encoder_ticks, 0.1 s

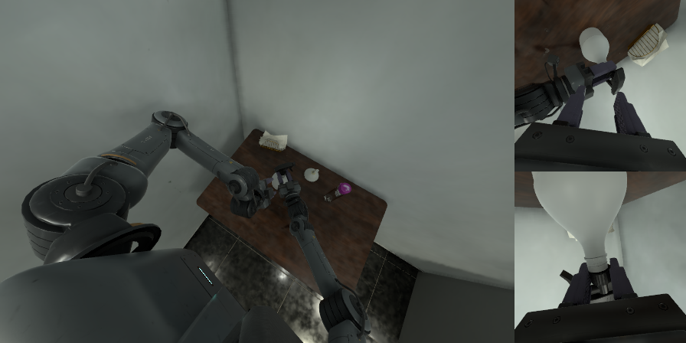R joints 32 6 -86 54 16 15 42, 505 162 938, 51 84 -19, -85 52 -1, 32. L joints 46 43 -86 129 -60 -84 106, 381 137 1051, 68 2 -74, 47 76 45, 47. Torso joints 624. Base. Camera 200 39 1732, 26 25 -93, 70 -72 0
2413,2120,1072,2660,2232,2221,2529,32,2568,2539,1066,3514,1362,1098,3259,47,624,0,0,2048

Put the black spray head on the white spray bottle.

2411,2119,1072,2655,2233,2225,2528,27,2568,2539,1066,3514,1362,1097,3259,47,625,0,0,2048
